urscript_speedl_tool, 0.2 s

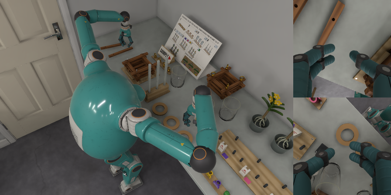R 245 972 619, 0 100 -1, -97 0 23, 25, tips 0 -22 146, 12 21 147, -12 20 146. L -146 1078 1389, -1 100 -1, 86 1 -50, 26, tips 0 22 146, 12 -21 147, -12 -21 147. Base. Camera 1178, 1 78 63, 100 -1 0

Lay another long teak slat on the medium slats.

speedl(in_tool([0.000, 0.000, 0.000, 0.00, 0.00, 0.00]), a=5) # right
rq_move(204) # right
set_thumb([0.000, 0.000, 0.000]) # right
set_index([0.000, 0.000, 0.000]) # right
set_middle([0.000, 0.000, 0.000]) # right
speedl(in_tool([0.048, -0.101, 0.119, 0.02, 0.00, 1.13]), a=5) # left
rq_move(203) # left
set_thumb([0.000, 0.000, 0.000]) # left
set_index([0.000, 0.000, 0.000]) # left
set_middle([0.000, 0.000, 0.000]) # left
set_base([0.000, 0.000, 0.00])
